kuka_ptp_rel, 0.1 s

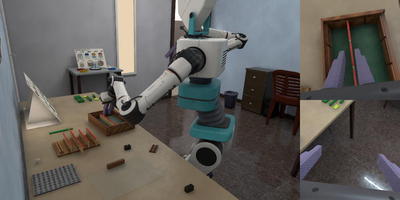R joints 73 124 -44 139 -75 62 31, 352 -401 377, 68 3 -73, -7 -99 -11, 128. L joints 39 36 -47 105 -139 73 21, 553 132 85, 48 -26 -84, -48 -88 0, 22. Torso joints 347. Base. Camera -183 1135 553, 39 -87 -30, -91 -42 1

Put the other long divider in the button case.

L: PTP_REL {A1 1.81, A2 1.33, A3 0.89, A4 -0.92, A5 3.57, A6 2.57, A7 -2.00}
